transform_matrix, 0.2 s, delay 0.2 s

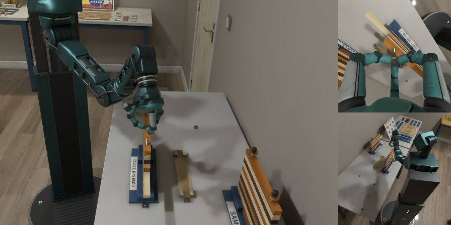R 593 202 277, 0 0 -100, -100 7 0, 16, tips 0 -17 135, 13 8 135, -14 8 135. Base. Camera 1436 -112 864, -79 36 -50, 39 92 6
matrix: -0.066 -0.998 0.000 0.593 -0.998 0.066 -0.002 0.202 0.002 0.000 -1.000 0.277; gripper: 0.016; thumb: 0.000 -0.017 0.135; index: 0.013 0.008 0.135; middle: -0.014 0.008 0.135
base: 0.000 0.000 0.000

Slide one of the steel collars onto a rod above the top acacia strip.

matrix: -0.064 -0.998 -0.003 0.594 -0.998 0.064 0.001 0.202 -0.001 0.003 -1.000 0.268; gripper: 0.001; thumb: 0.000 -0.014 0.133; index: 0.010 0.003 0.132; middle: -0.010 0.003 0.131
